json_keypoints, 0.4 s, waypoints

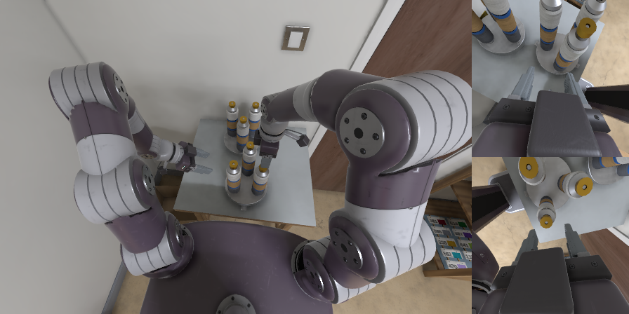R 370 -51 299, 3 -1 -100, 100 -7 3, 56. L 376 164 207, 24 -66 -71, -94 -34 -1, 62. Base. Camera 11 9 837, 54 6 -84, 12 -99 0
{"right": {"points": [366.1, -49.3, 418.8, 332.1, -48.2, 297.6, 408.2, -53.4, 300.2]}, "left": {"points": [347.2, 243.6, 292.0, 337.7, 150.3, 206.7, 414.9, 178.0, 207.2]}, "base": [0.0, 0.0, 0.000]}

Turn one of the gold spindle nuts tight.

{"right": {"points": [366.1, -50.5, 418.9, 328.1, -48.7, 298.9, 404.3, -53.4, 299.0]}, "left": {"points": [347.9, 243.6, 291.8, 338.3, 150.4, 206.4, 415.6, 178.0, 206.9]}, "base": [0.1, 0.1, 0.000]}
